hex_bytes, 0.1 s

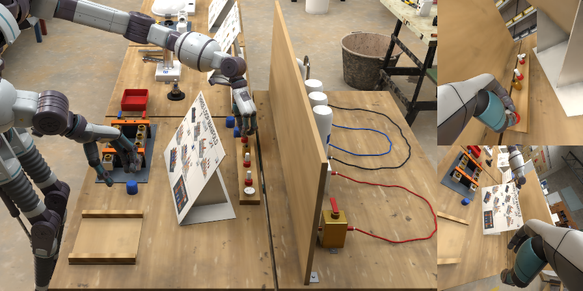R -261 850 1119, 38 88 -30, 56 4 82, 52, tips 21 22 153, 30 94 155, 6 94 155. L 107 1112 1742, 1 100 -1, -51 1 86, 5, tips 22 -44 153, 30 -69 154, 5 -70 155. Base. Camera 1185, 0 56 83, 100 -1 0

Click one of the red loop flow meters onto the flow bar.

80080080080080080090680080080080080080080080080080C83177E8137E9800FFF800800800800800800800800800800800800
